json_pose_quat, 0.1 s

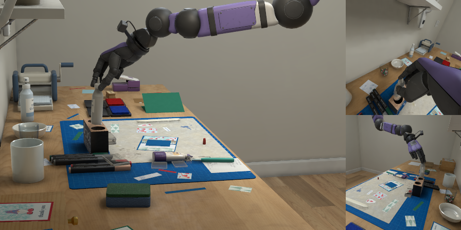R 239 629 934, -20 45 -87, 91 41 0, 13, tips 17 34 122, 24 62 122, 6 61 123, -8 28 64, -17 31 57. Camera -1268 766 1240, 95 -21 -25, -21 -98 2
{"arm": {"position": [0.239, 0.629, 0.934], "rotation": [0.212, -0.525, -0.813, -0.138], "gripper": 0.013, "thumb": [0.017, 0.034, 0.122], "index": [0.024, 0.062, 0.122], "middle": [0.006, 0.061, 0.123], "ring": [-0.008, 0.028, 0.064], "little": [-0.017, 0.031, 0.057]}}

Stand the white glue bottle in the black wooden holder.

{"arm": {"position": [0.239, 0.629, 0.933], "rotation": [0.206, -0.527, -0.814, -0.130], "gripper": 0.000, "thumb": [0.017, 0.047, 0.118], "index": [0.023, 0.055, 0.121], "middle": [0.006, 0.054, 0.120], "little": [-0.016, 0.031, 0.058]}}
